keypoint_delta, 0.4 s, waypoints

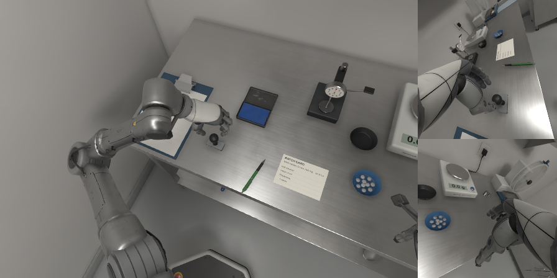R 399 673 56, 0 100 0, 94 0 34, 104, tips 9 -10 133, 25 112 135, 7 113 135, -11 113 131. L -82 725 343, 0 100 0, -100 0 -8, 44, tips 14 -20 134, 25 -81 136, 6 -80 136, -11 -79 131. Camera 844, -12 91 40, 99 13 0

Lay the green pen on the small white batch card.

R500500500500500501500500501 L500487500504500500495500500t500500500i500500500m500500500r500499500
